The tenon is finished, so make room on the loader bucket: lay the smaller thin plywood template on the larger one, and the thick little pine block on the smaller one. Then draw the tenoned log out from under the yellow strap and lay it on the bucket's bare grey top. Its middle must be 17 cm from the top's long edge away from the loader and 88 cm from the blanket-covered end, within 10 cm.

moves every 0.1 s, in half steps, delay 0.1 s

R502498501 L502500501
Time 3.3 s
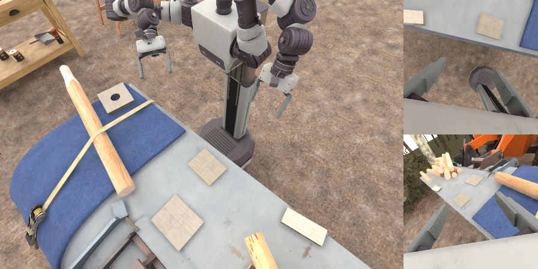C558 R447644407516540410401509487104e391630508 L548652367476593471429503570104e522556425

L503500502
L505500503
L510500503501500498500
L514502504502500497500e489504487
L520504505503500495500e484508479
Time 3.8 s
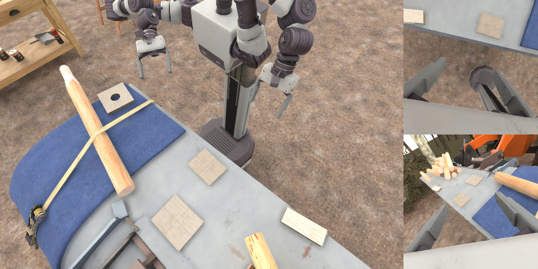C558 R446644407516540410401509487104e391630508 L549652368477593472429503570104e521557425

L525506508504502493500e483508474
L529506510503502490500e481510473
L534506513503502490500e477512468
L537506515504502489500e475516464
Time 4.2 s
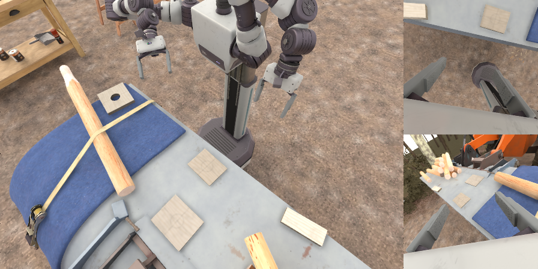C558 R446644407516540410401510487104e391630508 L553653369481595474429506571104e519558421

L543504518506502485500e471520459
R503498502 L546502520507502483500e469522454
L550500525508504482500e469526451
L553498529508504482500e466530447
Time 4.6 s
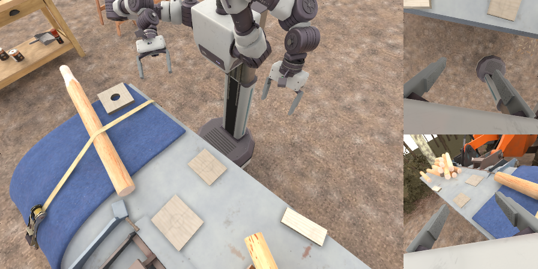C558 R447644407516540410401510487104e391630508 L561654373490597478431509572104e514561414

L553492532509504480500e465536445
L554488534512504477500e462540443
L555482540513506475500e459546441
L553476543514506473500e458554438
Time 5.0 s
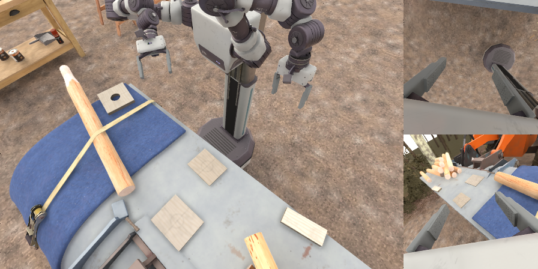C558 R447644407516540410401509487104e391630508 L573651380506599486436515576104e506569400

L551468544516506470500e457564435
L549460547518504466500e455572431
L544452547520502463500e457582428
L541444545523498460500e462594426
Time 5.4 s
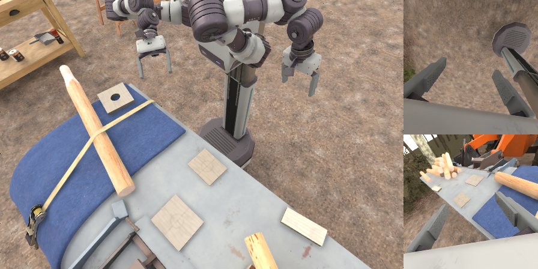C558 R447644407516540410401509487104e391630508 L581645388525597495442519579104e501578391

L536438538524494459500e467602427
L529434529525488454500e474614426
L523428523524482452500e480622428
L516424516523476449500e493630429
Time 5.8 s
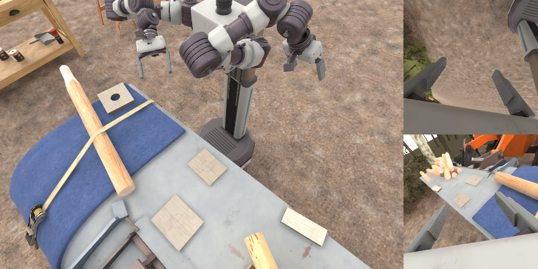C558 R447644407516540410401509487104e391630508 L588630395555582515443524579104e494604372

L508420507521472445500e503634437
L497418498520472442500e510640443
L485418491520474440500e520644451
L470418484517476436500e532644458
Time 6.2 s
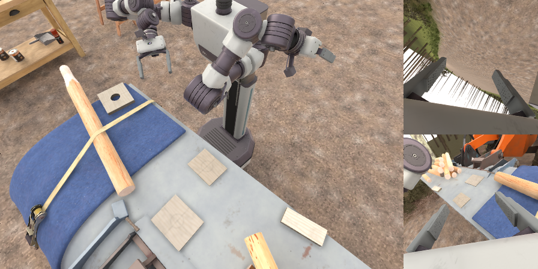C558 R447644407516540410401510487104e391630508 L587616395575556536440534573104e495623363

L455420478517478431500e543646467
L441426470517480431500e554640476
L429436463517482429500e565638485
L416450457516484426500e573634494
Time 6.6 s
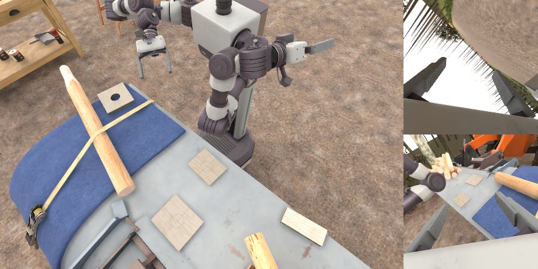C558 R446644407516540410401510487104e391629508 L577601389585511552450551570104e504652356

L399460459508484419500e585626502
L375472472493488405500e604608501
L366490507469496400500e611572496
L379506547445506405500e601526486
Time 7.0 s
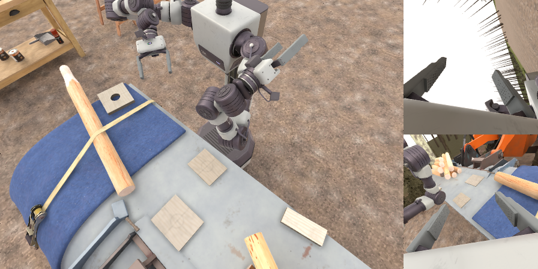C558 R447644407516540410401509487104e391629508 L551594382567459561488576564104e528680355

L405518578430516414500e580486478
L431530594424522420500e569464474
L450540592424524425500e561454476
L465550582427524427500e562454478
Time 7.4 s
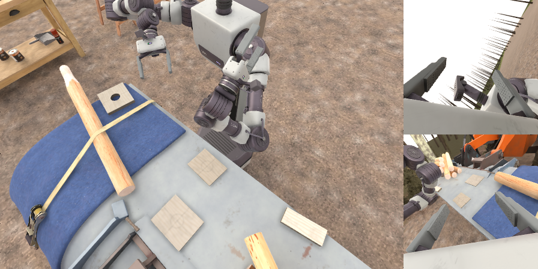C558 R447644407516540410401509487104e391629508 L535600397552457574543588521104e543675350

L477556570432524427500e560452482
L489562558438524428500e560454485
L499560548443522427500e562454490
L504556537452518428500e565462497
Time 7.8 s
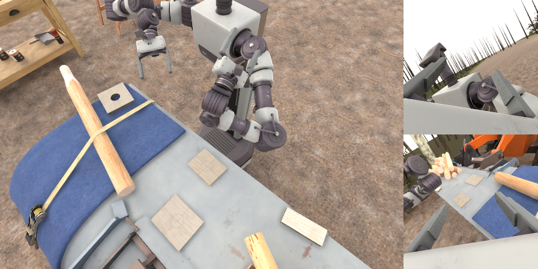C558 R447644407516540410401509487104e391630508 L531610407546464582578560483104e553668348

L501548526463514429500e566464499
L494542515476508427500e571466505
L480534502488500423500e576470513
L462530486501490419500e585474518
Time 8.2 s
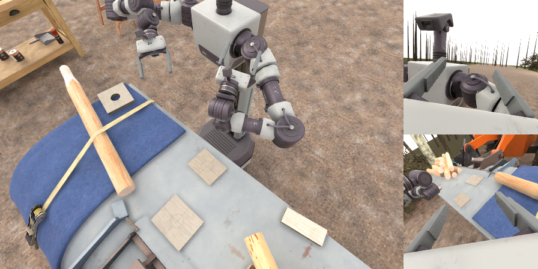C558 R447644407516540410401509487104e391630508 L530620411534461586594509467104e567660348

L444534469513478419500e585474525
L430546454520468419500e587474530
L424564436525458419500e585470537
L426586421526450420500
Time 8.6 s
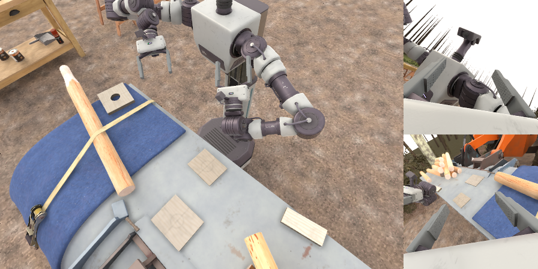C558 R447644407516540410401509487104e391630508 L517630401486443581586453481104e589653355

L439606410524444424500
L459622408521444426500
L483630411517446431500
L506632415514450436500e556460543
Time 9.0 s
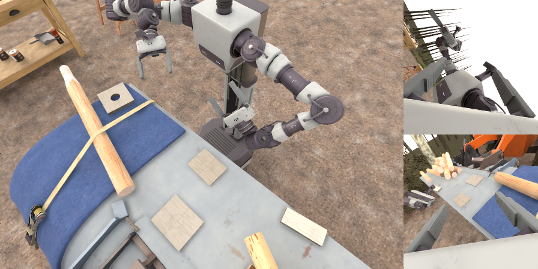C558 R447644407516540410401509487104e391630508 L508650385437450559560420497104e601648362

L524630424511454442500
L542622432508458447500
L554614444506462450500
L561602452504466454500e532464535
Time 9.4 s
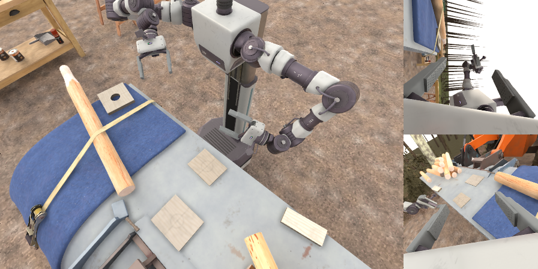C558 R447644407516540410401509487104e391630508 L514676369408477532525403503104e610640370

L561586464503472460500
L558570472503478467500
L553558480502482473500
L543542486502486480500
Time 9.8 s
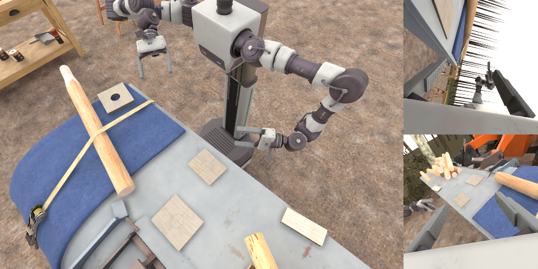C558 R447644407516540410401509487104e391630508 L527693362401502513498400502104e615633376

L530528492501490487500
L518514497501494491500
hold
hold
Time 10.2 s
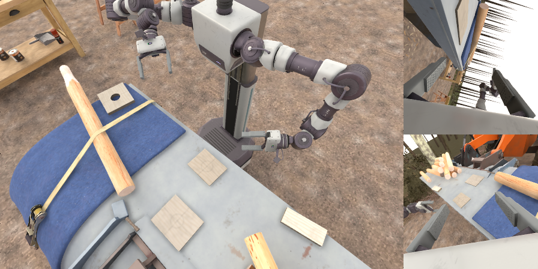C558 R447644407516540410401509487104e391630508 L532698360401510507490401500104e616631377

L498498503
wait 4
L500496507
hold
hold
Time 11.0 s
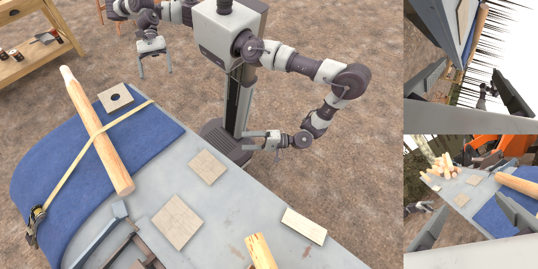C558 R447644407516540410401509487104e391630508 L532698360401511507489401500104e617630378

hold
R509504485501498498460 L492508502499500502460
R520512463503498495460 L482520503500500504460
R535524430506496490460 L467540504501500510460
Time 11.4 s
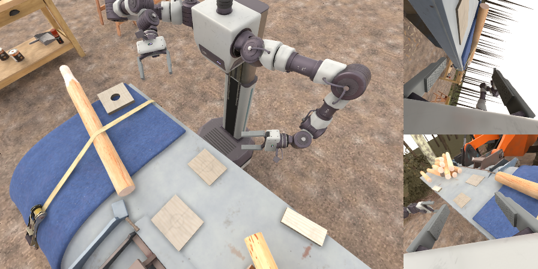C558 R449645404517541410402511486095e391631504 L531700361401509507491400501097e615633376

R546532406510494487460 L456552504502500513460
R553546394512494488463 L446558505500500512460
R553554394512496491500 L440552507500500512460
R554564402511500493500 L440536511
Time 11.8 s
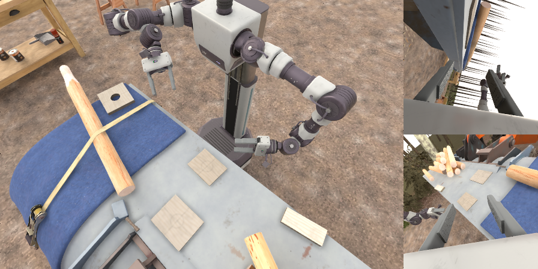C558 R458654383524546415403520484060e396636481 L521711361400501507499400500062e605649365

R553568406511500497500 L443522513e473538486
R555576412512500500500 L453510509
R555580414510502503500 L465508507
R557586420509502508500 L482500503
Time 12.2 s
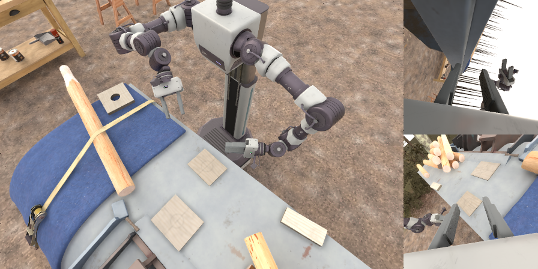C558 R468667367524552418404522485050e403642465 L511714362400500507500400500040e601654363

R559590421508502510500 L492498502
R557592427506502513500
R557592431504502516500 L500498504
R558590434502502520500e584528433
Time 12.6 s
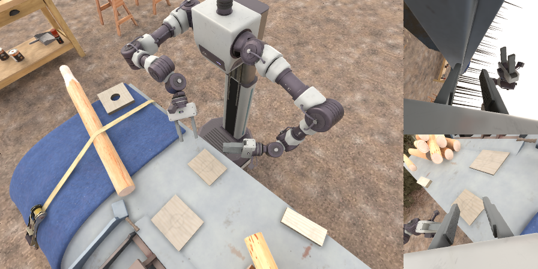C558 R479685351519559421402516488050e417650449 L510714362400500507500400500040e601655363

R557584439500502523500e586518437
R546568453499502521500e575518452
R532544470498502515500e556516468
R514520488
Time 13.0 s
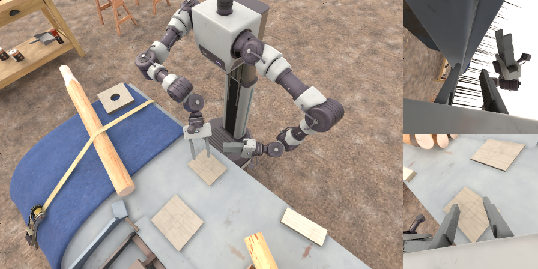C558 R490701339510562422401502489050e433654437 L510714362400500507500400500040e601655363

R503506499
hold
R500498504500500500500
hold
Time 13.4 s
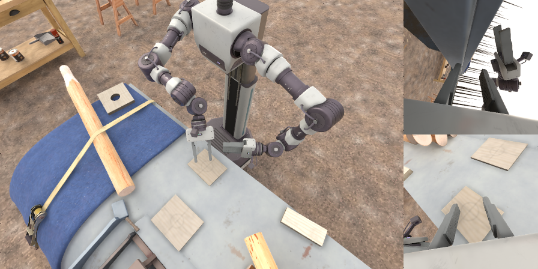C558 R491703338509561422401500489050e436656435 L510714362400500507500400500040e600655363

R502496501
hold
R500506504
R500522504
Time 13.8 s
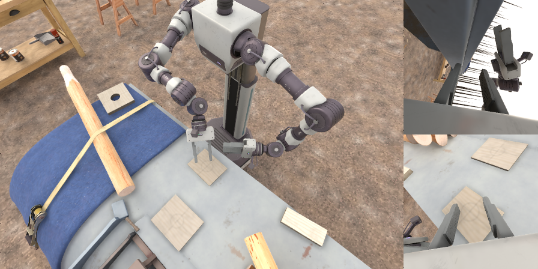C558 R491703338509562422401500489050e436656435 L510714362400500507500400500040e601655363

R498538503
R496546502 L501498503
R499540502
R501532503
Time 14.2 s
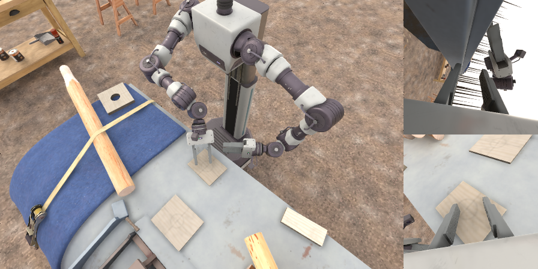C558 R490711338509562422401500489050e436659436 L510714362400500507500400500040e600655363

R501520505
hold
R500506504502500501500
hold
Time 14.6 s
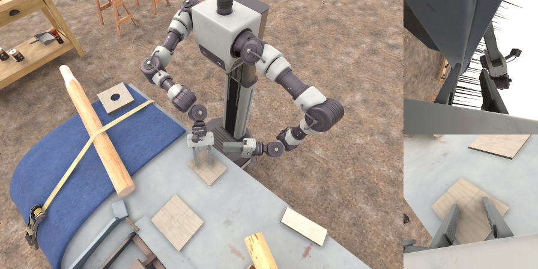C558 R491713337509561421401500489050e436662436 L510714362400500507500400500040e600655362

hold
R505506512502496501500
R509506519502490501500
R514506527502480501500
R517506531502472501500
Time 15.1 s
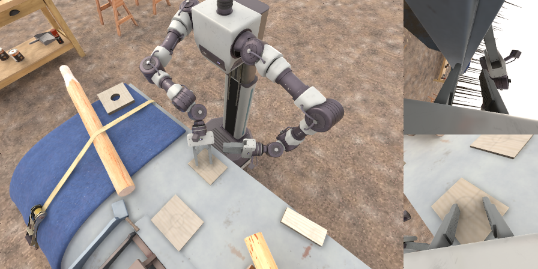C558 R492713339513560421401500484050e434662438 L510714362400500507500400500040e600655362

R517506531502468501500
R517506531503468502500
R517506531503468502500
R517506531503468502500
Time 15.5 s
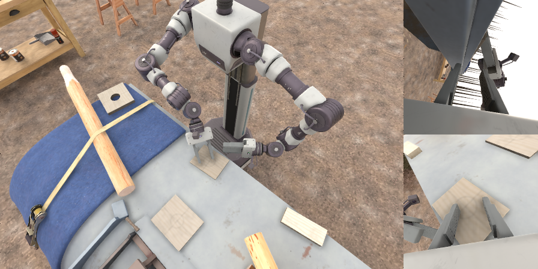C558 R494713343526561425406500467049e430661440 L510714362400500507500400500040e600655363

R516506532502468501500
R516506532502468501500
R515506534502468501500
R516506532503468502500
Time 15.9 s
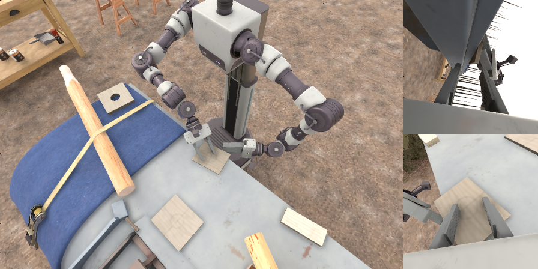C558 R497713348541560432414500448049e426660443 L510714362400500507500400500040e600655363

R513506533503468502500
R514506531503470502500
R514506531502472501500
R511506528502476501500
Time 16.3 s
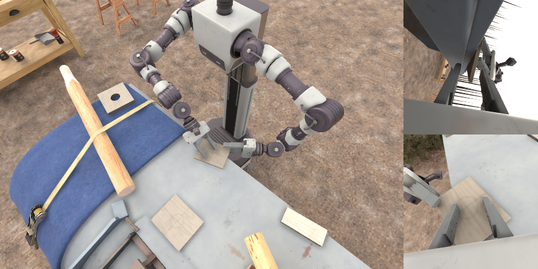C558 R500713353555561442427500431049e423658444 L510714362400500507500400500040e600655363

R506506522502484501500
hold
hold
hold
L501500503500500500460
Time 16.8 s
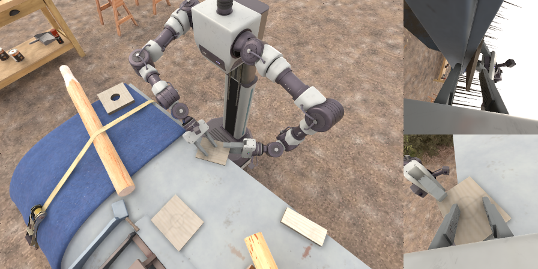C558 R501713355558560445432500427049e423657444 L510714362400500507500400500040e600655363

R499504509 L501502503
R498490511
R492472514
R470450519
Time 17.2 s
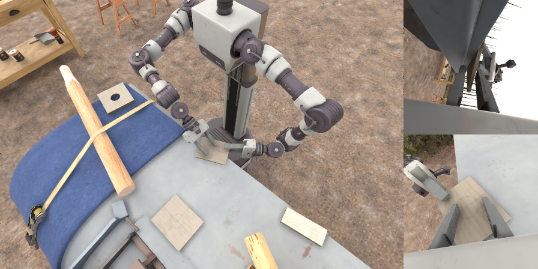C558 R501712356558561446432500427050e423657445 L510715362400500507500400500017e600655362

R447440527 L500498504
R427444533
R422454533
R434468528
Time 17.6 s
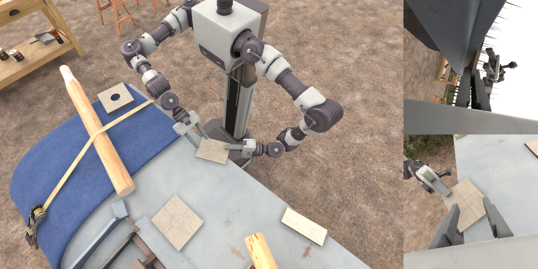C558 R487701361558561446432500427050e413648453 L510715362400500507500400500005e600656362

R453476521
R477486512
hold
hold
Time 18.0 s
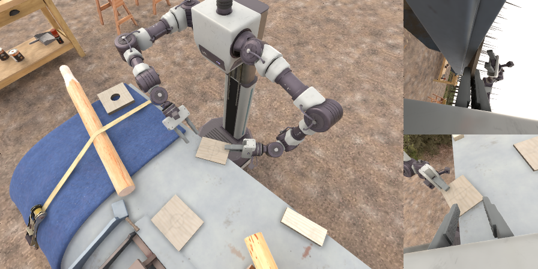C558 R481698364558561446432500426050e409646457 L510715362400500507500400500005e600656362

hold
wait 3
R501498505
R500498507
hold
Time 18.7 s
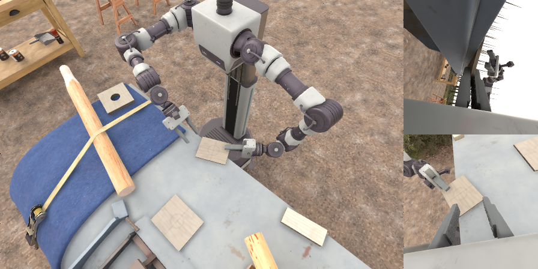C558 R481698364558561447432500426050e409646457 L510715362400500507500400500005e600656362

hold
hold
R486496504499500502540 L500478504
R470492508500502504540 L499454502
R442484515498504508540 L491422492499500497500
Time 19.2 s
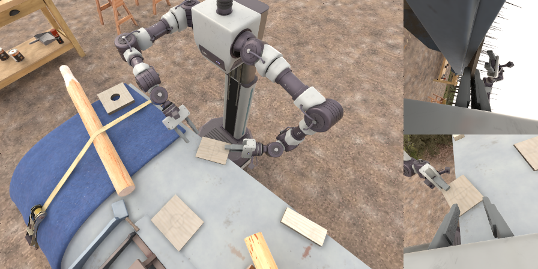C558 R480698364558561447432500426051e409646457 L510714362400500507500400500005e601655363

R423480520497504510540 L481408482498500496500
R404478520498506511500 L456418453499500490500
R396478522497506512500 L434442424499500486500
R393478520497508512500 L418460403498500480500
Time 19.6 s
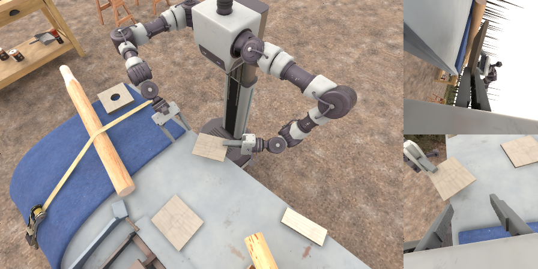C558 R464694367551565444430494429089e402639467 L504697355400505507495400500005e608641367

R394478518497508512500 L417468397498498480500
R394476518499508513500 L414472393499490478500
R396474522499506513500 L417476393501478475500
R401476523497506512500 L423484394502462473500
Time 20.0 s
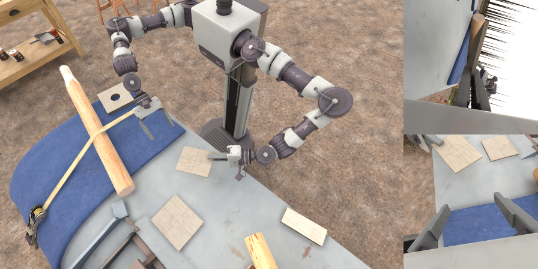C558 R442690370543568440427486433098e398634476 L487691334402519504481402500005e602644363

R409480520498506511500 L430492398502452473500
R431484518498504508500 L439502410501446475500
R454488510499502506500 L450506419503444476500
R478494506 L461510428502442478500e432516462
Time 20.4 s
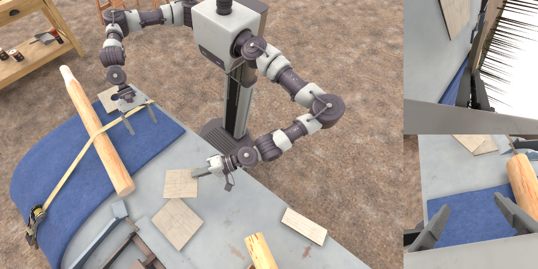C558 R425686373536569438426481435098e396630481 L474690314410536474466407490005e593647357

L467510434502442478500e415512459
R502498504 L468510437501442479500
L470510440502442480500
L471510443502444480500
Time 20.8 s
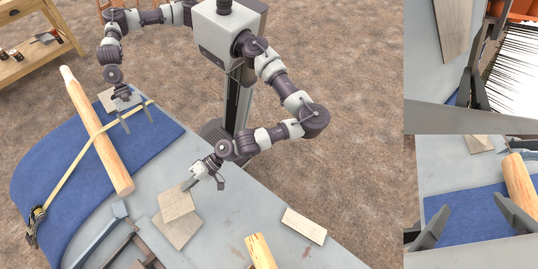C558 R424686373535570438426480436098e396630481 L468692302429547447460412476005e582649351

L472508449501446479500
L479506462500456484500
L486502476500470488500
L494502490499484495500
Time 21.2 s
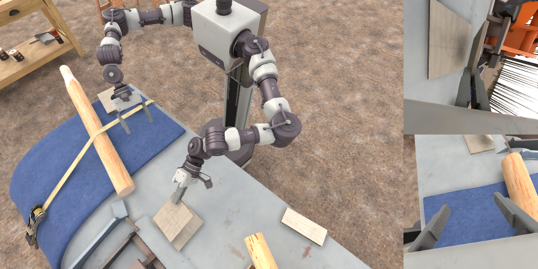C558 R423686373535570438426480436098e396630481 L463694291458555428461417460005e558650345

hold
L502500504500498500500
L500498504
hold
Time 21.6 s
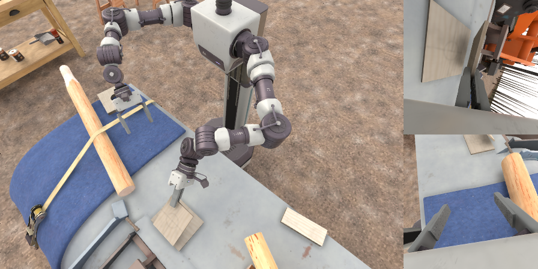C558 R424686373535570438426480436098e396630481 L463694289464555425462418458005e552650344

R498500503
hold
L500498504
L498508503
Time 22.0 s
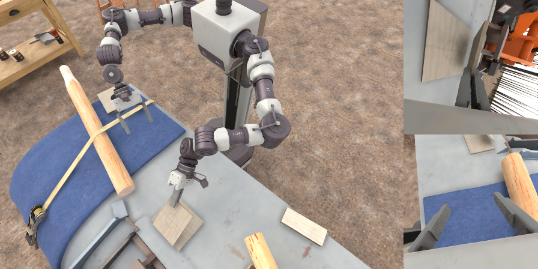C558 R423686373535570438426480436098e396630481 L462694289464556425462418457005e551650344

L495518504
L494524503
L492522505
L495514504
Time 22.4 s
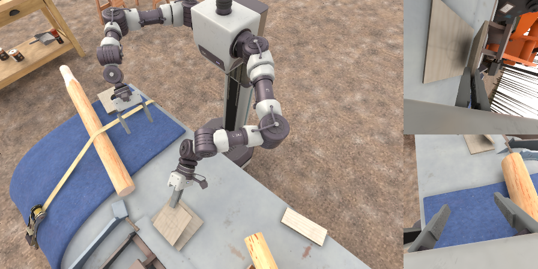C558 R424686373535570438426480436098e396630481 L461697289464556425462418457005e551651344

hold
hold
hold
hold
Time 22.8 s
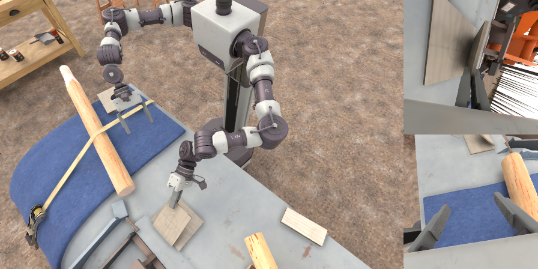C558 R424686373535570438426480436098e396630481 L461699289464555425462418458005e551653344

R486500504499502502500 L501498503500500500540
R470502503499504506500 L501500503501500498540
R444504504498506508500 L500500504501500498540
R424506504497506512500 L500498504500500500540
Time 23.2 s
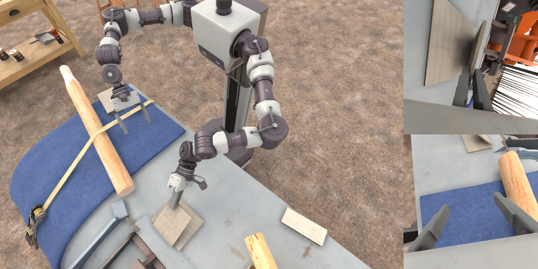C558 R420686373533570437426478437098e396630482 L461700289464556425461418458014e551653344

R403510503496508514500 L500500504500500500540
R394510502495508516500 L501502503500500500540
R391512503498510515500 L501502503500500500540
R393510504497510517500 L501500503500500500540
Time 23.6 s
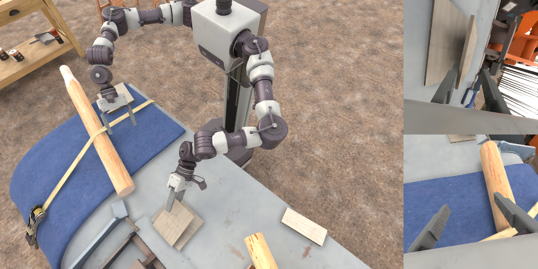C558 R401689373523571434425469441098e395630483 L461700289464556425461418458050e550653344

R403510503495508516500 L501500503500500500540
R409508504496508514500 L503500506500500500533
R432506504498506511500 L508498518e498496499
R454502503498504508500 L514496531e502496501
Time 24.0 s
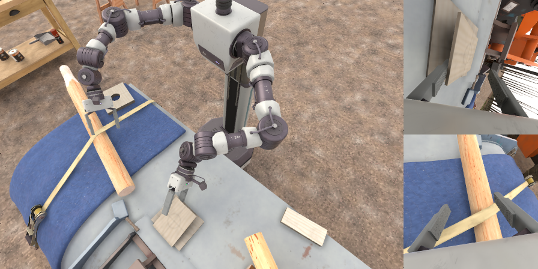C558 R381691373512572432425461446098e396630482 L461701289464556425461418457086e551653345

R480500502 L518494541e504498500
L522492545
R502498504 L525466545
L531438537501498498500
